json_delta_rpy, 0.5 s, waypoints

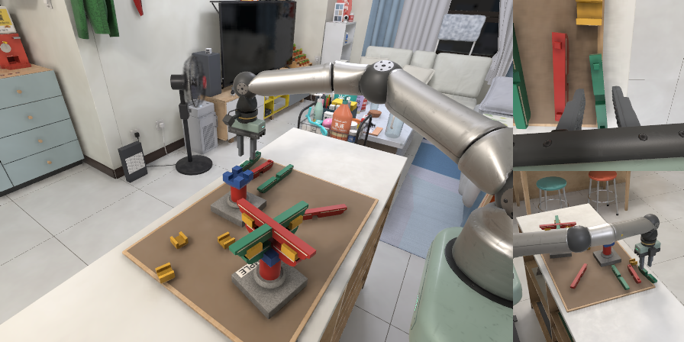R 700 -136 835, 0 0 -100, 100 8 0, 34. Camera 207 535 1283, 48 -70 -53, -82 -57 1

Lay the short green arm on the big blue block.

{"arm": {"position": {"x": 0.5, "y": 0.3, "z": -29.6}, "rotation": {"roll": -0.3, "pitch": -0.1, "yaw": 0.3}}}
